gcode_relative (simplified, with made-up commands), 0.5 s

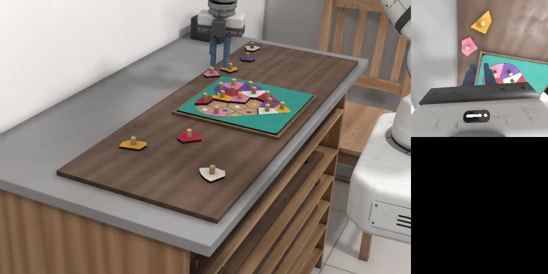R 597 -312 67, 0 -1 -100, -98 -19 0, 20. Camera 41 1165 617, 33 -84 -44, -92 -39 4

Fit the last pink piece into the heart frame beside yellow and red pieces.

G91 G1 X26.9 Y-29.0 Z-6.6 A0.2 B0.1 C-28.9 S20.1
